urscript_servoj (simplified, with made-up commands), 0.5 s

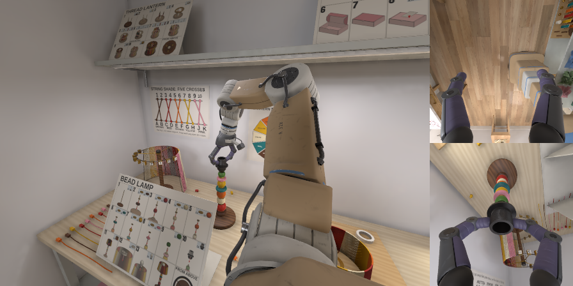R joints 6 132 -30 81 -57 40 27, 262 -697 285, 21 -12 -97, 51 86 0, 32, tips 0 -24 129, 0 24 130. L joints 139 27 -137 75 -83 45 -147, 435 362 296, 0 0 -100, 0 -100 0, 126, tips 0 75 146, 0 -74 147. Torso joints 482. Base. Head -69 19. Camera 55 -88 594, 34 -88 -33, -93 -36 0
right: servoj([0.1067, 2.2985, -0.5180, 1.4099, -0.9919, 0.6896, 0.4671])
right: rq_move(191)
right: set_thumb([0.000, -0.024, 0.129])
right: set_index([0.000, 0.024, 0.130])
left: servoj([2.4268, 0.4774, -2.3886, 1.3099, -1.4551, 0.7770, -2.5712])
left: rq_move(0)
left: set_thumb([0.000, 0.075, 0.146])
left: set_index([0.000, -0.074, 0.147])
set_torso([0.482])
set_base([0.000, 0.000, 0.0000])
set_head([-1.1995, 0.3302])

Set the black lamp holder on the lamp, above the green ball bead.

right: servoj([-0.0158, 2.2863, -0.3314, 1.3932, -1.1974, 0.5524, 1.1287])
right: rq_move(220)
right: set_thumb([0.000, -0.012, 0.124])
right: set_index([0.000, 0.004, 0.121])
left: servoj([2.4274, 0.4781, -2.3881, 1.3112, -1.4553, 0.7765, -2.5705])
set_head([-1.1995, 0.3330])
